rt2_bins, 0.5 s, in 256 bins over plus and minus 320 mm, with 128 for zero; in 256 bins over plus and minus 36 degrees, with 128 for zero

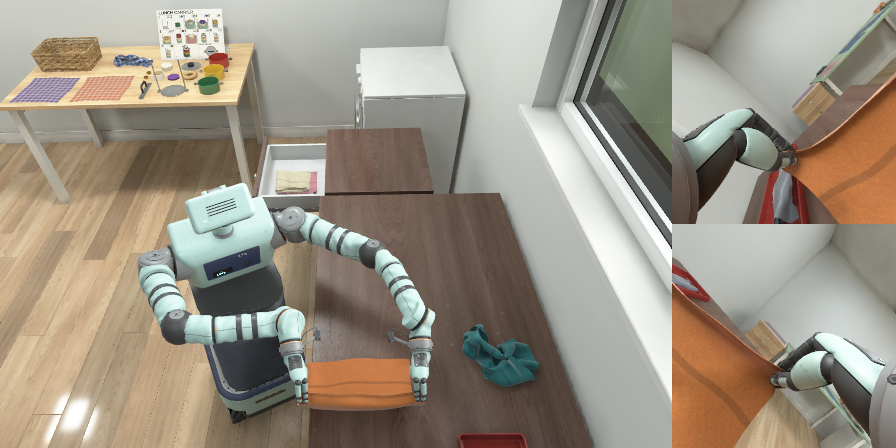R 693 37 978, 50 -13 -86, 83 -21 52, 0, tips 13 34 105, 17 44 106, 3 38 105. L 817 305 977, 46 -22 -86, -78 36 -51, 0, tips 11 -31 105, 15 -40 104, 3 -40 106. Base. Camera 1270 -96 2169, -66 28 -70, 42 91 -3

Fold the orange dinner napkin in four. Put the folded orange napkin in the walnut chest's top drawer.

0 132 126 125 128 126 128 255 128 128 128 128 128 128 128 128 128 132 126 125 127 126 128 255 128 128 128 128 128 128 128 128 128 128 128 128
